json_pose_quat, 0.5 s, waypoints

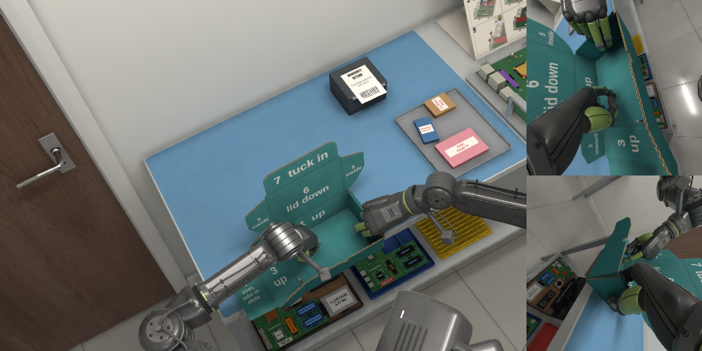R 502 -49 885, 48 20 -86, -28 96 7, 5, tips 15 41 123, 22 61 124, 6 61 124, -10 43 55, -22 42 52. L 457 147 882, 1 34 -94, -63 73 26, 0, tips 33 -78 95, 29 -108 122, 6 -40 64, -10 -37 59, -22 -37 55. Base. Camera -195 181 2231, 56 -1 -83, -21 -97 -13
{"right": {"position": [0.502, -0.049, 0.885], "rotation": [0.259, -0.129, 0.955, 0.071], "gripper": 0.005, "thumb": [0.015, 0.041, 0.123], "index": [0.022, 0.061, 0.124], "middle": [0.006, 0.061, 0.124], "ring": [-0.010, 0.043, 0.055], "little": [-0.022, 0.042, 0.052]}, "left": {"position": [0.457, 0.147, 0.882], "rotation": [0.063, -0.331, 0.927, 0.163], "gripper": 0.000, "thumb": [0.033, -0.078, 0.095], "index": [0.029, -0.108, 0.122], "middle": [0.006, -0.040, 0.064], "ring": [-0.010, -0.037, 0.059], "little": [-0.022, -0.037, 0.055]}, "base": [0.000, 0.000, 0.000]}

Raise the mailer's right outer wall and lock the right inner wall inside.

{"right": {"position": [0.505, -0.053, 0.886], "rotation": [0.242, -0.123, 0.957, 0.097], "gripper": 0.001, "thumb": [0.021, 0.077, 0.102], "index": [0.021, 0.046, 0.118], "middle": [0.005, 0.047, 0.116], "ring": [-0.011, 0.043, 0.056], "little": [-0.022, 0.042, 0.051]}, "left": {"position": [0.457, 0.151, 0.872], "rotation": [0.056, -0.329, 0.925, 0.184], "thumb": [0.034, -0.078, 0.094], "index": [0.030, -0.108, 0.122]}}
